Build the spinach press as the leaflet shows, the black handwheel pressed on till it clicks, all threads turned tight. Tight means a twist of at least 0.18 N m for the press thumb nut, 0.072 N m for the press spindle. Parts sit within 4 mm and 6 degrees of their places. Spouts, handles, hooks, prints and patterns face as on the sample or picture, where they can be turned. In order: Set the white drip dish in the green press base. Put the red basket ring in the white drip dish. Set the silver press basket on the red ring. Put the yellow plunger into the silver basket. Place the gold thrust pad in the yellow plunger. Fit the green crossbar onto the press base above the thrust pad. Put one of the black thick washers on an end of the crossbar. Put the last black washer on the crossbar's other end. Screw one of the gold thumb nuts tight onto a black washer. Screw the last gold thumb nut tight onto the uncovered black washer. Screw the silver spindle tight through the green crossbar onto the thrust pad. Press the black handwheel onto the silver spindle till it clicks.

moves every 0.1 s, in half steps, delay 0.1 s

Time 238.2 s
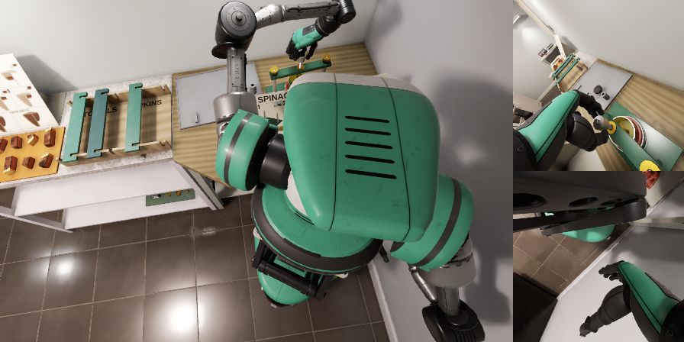C566 R590751278524544413498589545096t515488623i521606624m504606625r487607622l472604602e602691231 L527681441500600501600500491026t515474624i524433625m506433625r490460566l479461560e480617399

Lt500497499m500502499
L500500500500500500500t501492498i499503499m500504498r500500498l500500498
Lt501493498i499502499r500500497
L500500500500502500500t501492498i499502499l501500497
L500500500500516500500m500504499r500500497
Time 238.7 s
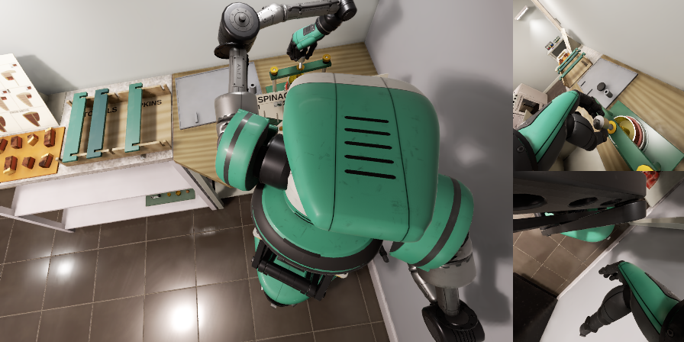C566 R590751278524544413498589545096t515488623i521606624m504606625r487607622l472604602e602691231 L527681441500600500600500494023t515472624i523434625m507434625r490460564l479461558e481618399

L498500500500532500500i500503500r500500497l501500498
L498500498500554500500m500505499l500500498e468482491
L498500500500574500500t500492498i500503499r500500497l500500498
L498500500502592500500t500490498i500504499m499505498l500500498
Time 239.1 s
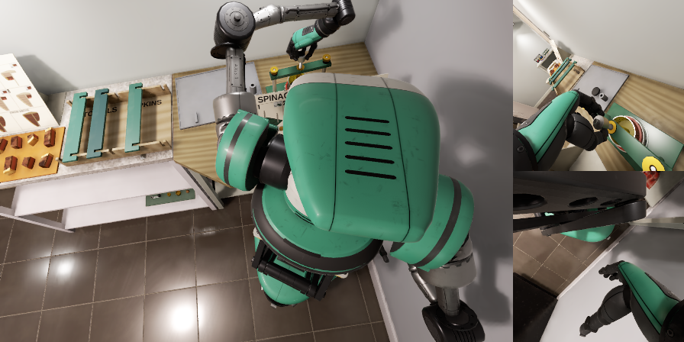C566 R590751278524544413498589545096t515488623i521606624m504606625r487607622l472604602e602691231 L527681441500600500594500465022t516472624i524435625m507435625r491460561l479460555e474615398

L500500500502604500500t500489497m499506498r500500497l500499498e418492482
L500502500500610500500t500487497i499505499r500499498l500499498
L498502500500610502500l500499498
L498502500500610500500m500506498r499499499e399528469
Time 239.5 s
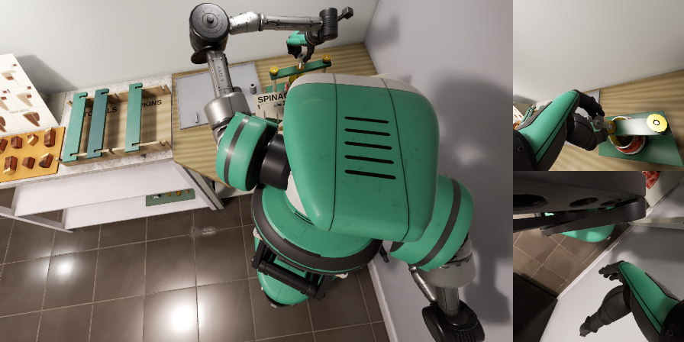C566 R590751278524544413498589545096t515488623i521606624m504606625r487607622l472604602e602691231 L528682440500600500544500410021t516472624i524436625m506435625r491460558l479460553e455616393

L500502500500610500500r499499499l500499499
L500502500500606500500e413556468
L498502500500602500500
L498502500500594500500t499489497r500499499
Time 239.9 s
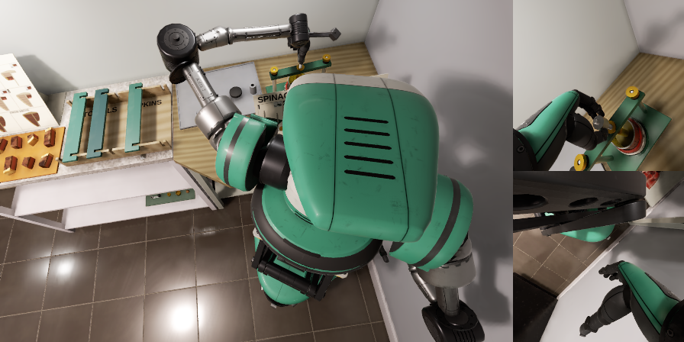C566 R590751278524544413498589545096t515488623i521606624m504606625r487607622l472604602e602691231 L528682440500600500467500405021t516471624i523435625m505435625r490459557l478459551e438625387

L500502500500588500500
L500502502498582500500t499490498r500498499
L500502502498580500500i500504499m501506498
L498502502500580500500m501505498e510504508
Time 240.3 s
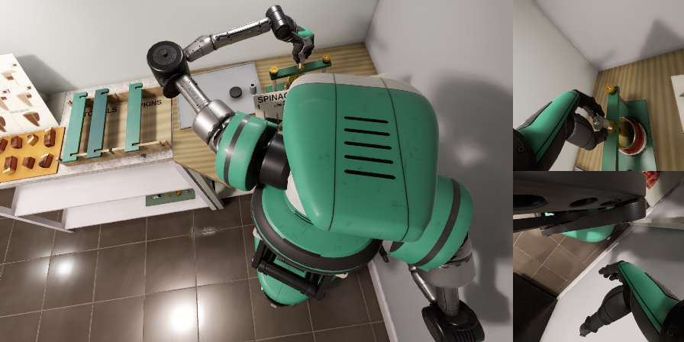C566 R590751278524544413498589545096t515488623i521606624m504606625r487607622l472604602e602691231 L528682440500600500418500442021t515472624i523436625m506435625r490458556l478458551e434630385

L498502500500582500500t499490497i500503499
L500502500500590500500t499492498m500504499
L500502500500598500500t499493498i499502499
L500502502500604500500
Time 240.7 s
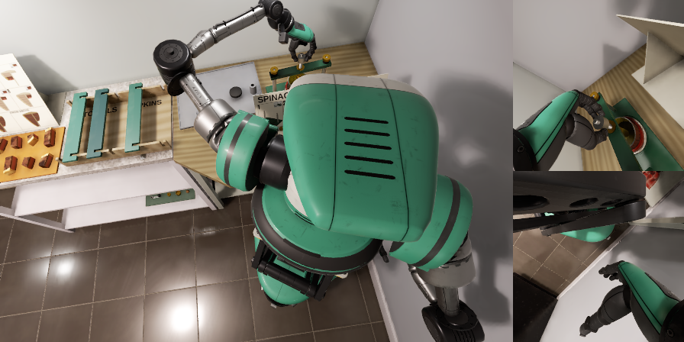C566 R590751278524544413498589545096t515488623i521606624m504606625r487607622l472604602e603691231 L527683441500600501400500500022t515472624i524435625m506435625r490457556l478458551e441631391

L500502502500608500500i499503499m500505498e587502548
L502502500500612500500t499491498i499505499m500506498
L502502500500610500500t499490498m500507498e606500538
L502502500500600500500t499488497
